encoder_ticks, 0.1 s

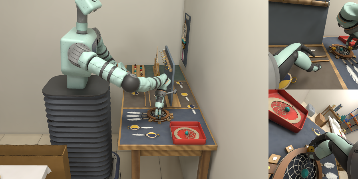R joints 67 40 -73 80 121 -145 -138, 485 -243 37, 1 0 -100, -35 -94 0, 18, tips 12 23 104, 20 53 105, 5 54 105. L joints 20 36 -56 131 13 -74 130, 366 15 79, 19 -72 -67, -97 -25 0, 20, tips 13 -17 105, 13 -62 105, 5 -36 62. Torso joints 266. Base. Camera 345 -1509 798, 0 91 -42, 100 0 0
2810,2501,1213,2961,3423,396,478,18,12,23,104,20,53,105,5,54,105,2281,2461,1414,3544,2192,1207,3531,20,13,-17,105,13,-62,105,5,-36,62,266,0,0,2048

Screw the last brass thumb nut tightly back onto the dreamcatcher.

2861,2480,1163,2831,3571,448,625,3,14,34,101,19,48,103,5,47,102,2281,2461,1414,3544,2192,1207,3531,20,13,-17,105,12,-62,105,5,-36,62,266,0,0,2048
